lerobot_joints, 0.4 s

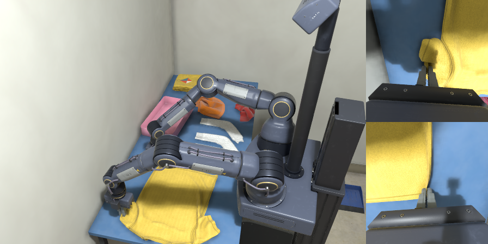R joints -1 84 29 58 -60 60 -47, 587 -15 15, 0 0 -100, 100 5 0, 3. L joints 12 71 -4 56 -20 51 -88, 615 307 19, 0 0 -100, -100 -5 0, 5. Torso joints 569. Base. Camera 28 1018 1159, 30 -74 -60, -93 -36 -3
{"right_j1.pos": -0.7, "right_j2.pos": 83.8, "right_j3.pos": 28.7, "right_j4.pos": 58.0, "right_j5.pos": -60.1, "right_j6.pos": 60.1, "right_j7.pos": -46.9, "right_grip.pos": 2, "left_j1.pos": 12.3, "left_j2.pos": 70.7, "left_j3.pos": -4.0, "left_j4.pos": 55.7, "left_j5.pos": -20.3, "left_j6.pos": 50.7, "left_j7.pos": -87.8, "left_grip.pos": 4, "t1.pos": 569.5, "forward.pos": 0.0, "left.pos": 0.0, "turn_left.pos": 0.0}

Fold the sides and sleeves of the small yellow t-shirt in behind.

{"right_j1.pos": -0.5, "right_j2.pos": 81.3, "right_j3.pos": 28.9, "right_j4.pos": 61.2, "right_j5.pos": -59.9, "right_j6.pos": 59.8, "right_j7.pos": -46.1, "right_grip.pos": 0, "left_j1.pos": 11.2, "left_j2.pos": 65.4, "left_j3.pos": -4.1, "left_j4.pos": 61.1, "left_j5.pos": -20.3, "left_j6.pos": 50.9, "left_j7.pos": -86.6, "left_grip.pos": 6, "t1.pos": 569.7, "forward.pos": -0.2, "left.pos": -0.1, "turn_left.pos": 0.0}
